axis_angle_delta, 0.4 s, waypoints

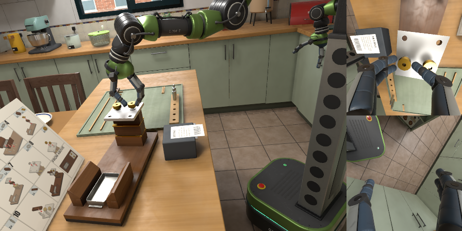R 151 -223 954, 42 -2 -91, 91 -4 42, 126, tips 0 -75 146, 12 74 147, -12 74 147. L 257 808 1056, -9 -9 -99, 74 66 -13, 31, tips 0 25 145, 12 -23 147, -12 -23 147. Base. Camera -435 1138 1386, 72 -51 -47, -63 -77 -11

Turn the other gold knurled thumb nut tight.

right position: 0.0 0.1 0.0; index: 0.0 0.0 0.0; middle: 0.0 0.0 0.0
left position: 0.1 0.1 -0.4; rotation: 0.03 -0.01 1.00 21.2; gripper: 3.0; thumb: 0.0 0.0 0.0; index: 0.0 0.1 0.0; middle: 0.0 0.0 0.0
base: 0.0 0.0 0.0
